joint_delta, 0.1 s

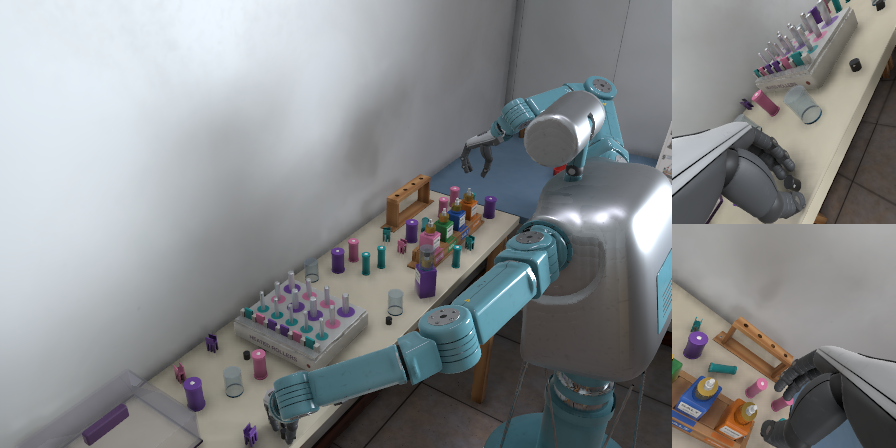R joints 148 61 -113 136 79 -81 83, 461 -243 998, 0 0 -100, 99 -17 0, 36, tips 15 21 124, 24 73 126, 6 72 125. L joints 89 90 -96 47 142 -65 -81, 392 703 817, 0 0 -100, -92 38 0, 26, tips 15 -26 124, 24 -67 125, 6 -67 125. Torso joints 188. Base. Camera -222 1298 1784, 53 -68 -50, -79 -61 -2

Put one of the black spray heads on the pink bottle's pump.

R500500500500500500500501t500500500i500500500m500500500 L500500500500499500501497t500497500i500503500m500503500
